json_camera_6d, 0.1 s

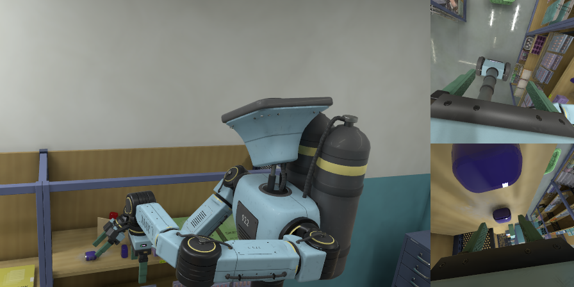R -477 424 1631, -71 70 -7, 38 30 -87, 67. L -230 368 1206, -9 95 30, -36 -31 88, 110. Camera 2014, 9 -95 -30
{"right": {"position": [-0.477, 0.424, 1.631], "rotation": [0.589, 0.649, 0.481, 0.381, 0.302, -0.874], "gripper": 0.067}, "left": {"position": [-0.230, 0.368, 1.206], "rotation": [-0.927, 0.028, -0.375, -0.364, -0.309, 0.878], "gripper": 0.110}}

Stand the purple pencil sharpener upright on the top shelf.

{"right": {"position": [-0.481, 0.429, 1.631], "rotation": [0.589, 0.648, 0.482, 0.378, 0.307, -0.874], "gripper": 0.067}, "left": {"position": [-0.230, 0.368, 1.206], "rotation": [-0.927, 0.028, -0.375, -0.364, -0.309, 0.878], "gripper": 0.110}}
